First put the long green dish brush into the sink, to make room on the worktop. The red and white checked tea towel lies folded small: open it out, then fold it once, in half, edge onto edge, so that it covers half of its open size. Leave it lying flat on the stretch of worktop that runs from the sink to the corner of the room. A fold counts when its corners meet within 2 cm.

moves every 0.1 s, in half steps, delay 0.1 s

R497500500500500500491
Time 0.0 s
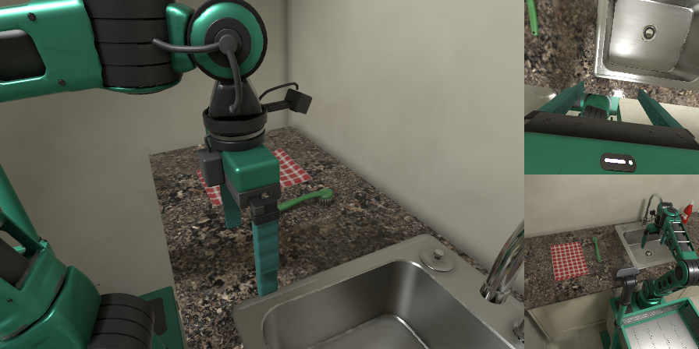C531 R490586329500600500538500407128e386518311

R506506525
R518518565500502500482
R526528591500504500500
R526530596501504498491
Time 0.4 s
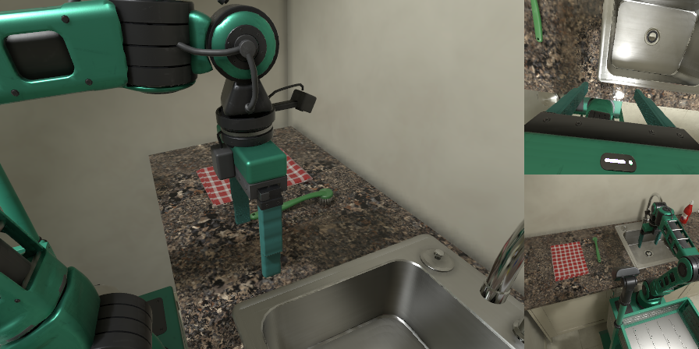C531 R493589339500600499537500407110e390517308

R528530598501504498500
R528528598503504500491
R528528598503504500500
R528530601501504498490
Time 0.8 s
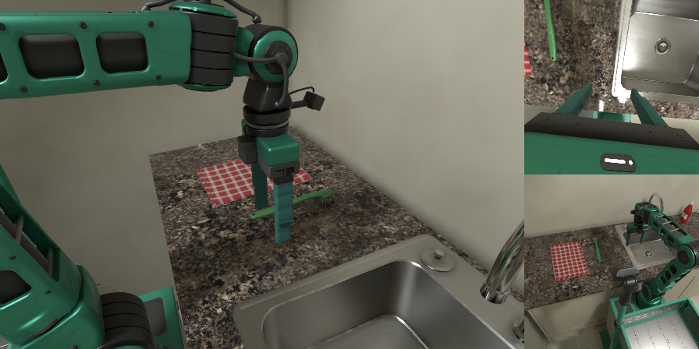C531 R500596360500600499534500406092e406512307

R527530599501504498500
R528528598503504500491
R528530601503504500500
R528528595503504500490
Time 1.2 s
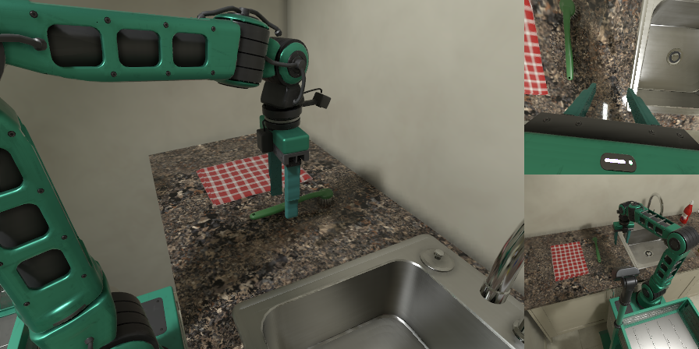C531 R506603382499600499531499405073e423510316

R528528595501504498500
R529530596501506498497
R526536596
R526540591
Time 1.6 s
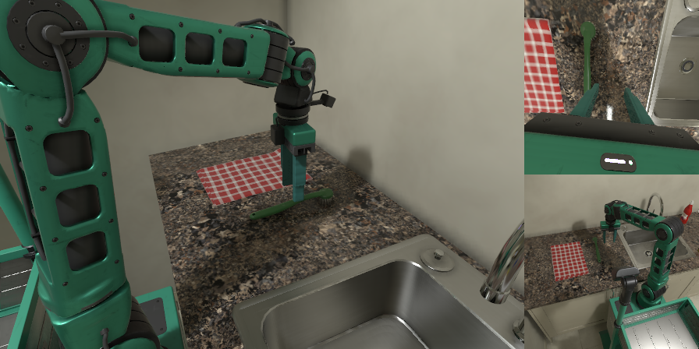C531 R513610403500600499527499404060e439510329

R526544591
R525550585
R516538561
R508518526
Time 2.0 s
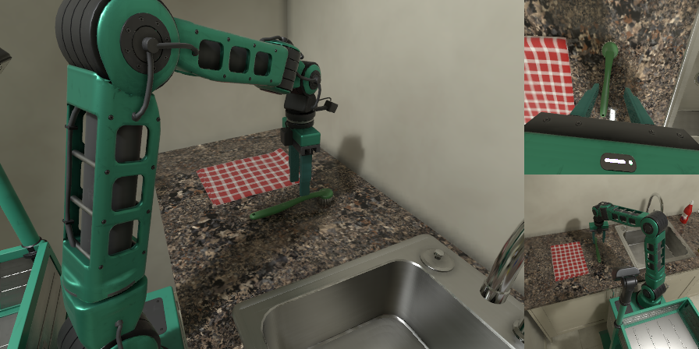C531 R519621422500600499527499404060e453515344

hold
hold
hold
hold
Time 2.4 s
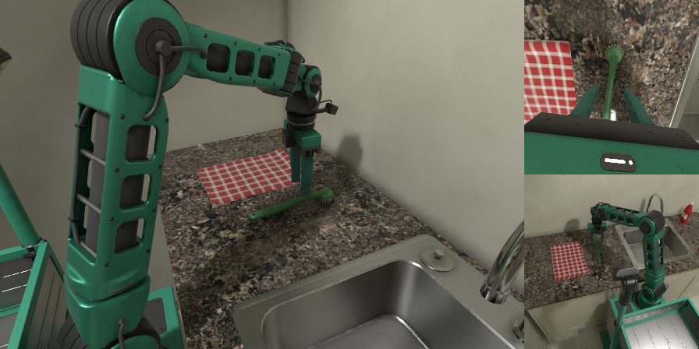C531 R519622424500600500527500404060e455516347

hold
hold
R496496499
R494496498
